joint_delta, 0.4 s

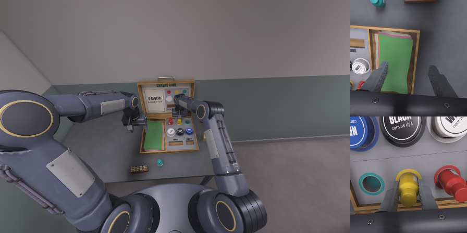R joints -11 76 -1 47 -21 63 21, 643 -65 52, 0 0 -100, -1 100 0, 31. L joints -20 23 -12 105 -18 56 20, 436 180 233, 1 1 -100, 0 100 0, 69. Torso joints 570. Base. Head -3 49. Camera 52 -3 781, 66 -3 -75, -5 -100 0

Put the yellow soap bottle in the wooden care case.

R500500500500500500500513 E501500
